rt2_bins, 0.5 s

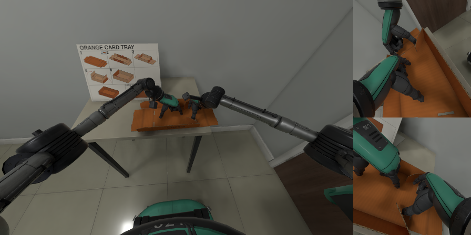R 556 -135 23, -1 20 -98, 100 -3 -2, 56, tips 14 -2 125, 15 96 125, 6 44 75, -10 41 66, -22 39 60. L 560 -32 13, 0 1 -100, -12 99 1, 71, tips 15 12 123, 15 -103 124, 6 -43 75, -10 -40 66, -21 -39 60. Camera 135 -9 490, 64 -8 -76, -10 -99 1

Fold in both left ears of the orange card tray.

0 126 136 115 134 125 127 104 128 128 128 129 129 128 128 128 128 128 128 128 128 128 128 128 128 128 128 128 128 108 128 128 128 128 128 128 128 128 128 128 128 128 128 128 128
